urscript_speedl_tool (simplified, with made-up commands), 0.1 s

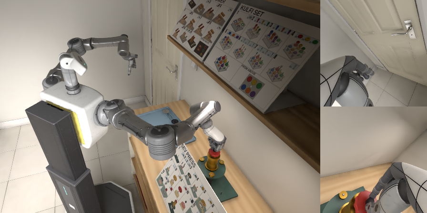R 288 842 784, 0 100 0, 79 0 -61, 2, tips 16 37 134, 17 63 135, 7 49 67, -11 47 60. L -210 765 1518, 0 100 0, -16 0 -99, 104, tips 9 10 133, 25 -112 135, 6 -113 135, -11 -113 131. Base. Camera 1083, 0 59 81, 100 -1 0

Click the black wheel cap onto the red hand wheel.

right: speedl(in_tool([0.002, 0.002, 0.015, 0.00, 0.00, 0.00]), a=5)
right: rq_move(255)
right: set_thumb([0.000, 0.000, 0.000])
right: set_index([0.000, 0.000, 0.000])
right: set_middle([0.000, 0.000, 0.000])
right: set_ring([0.000, 0.000, 0.000])
left: speedl(in_tool([0.000, 0.000, 0.000, 0.00, 0.00, 0.00]), a=5)
left: rq_move(0)
left: set_thumb([0.000, 0.000, 0.000])
left: set_index([0.000, 0.000, 0.000])
left: set_middle([0.000, 0.000, 0.000])
left: set_ring([0.000, 0.000, 0.000])
set_base([0.000, 0.000, 0.00])
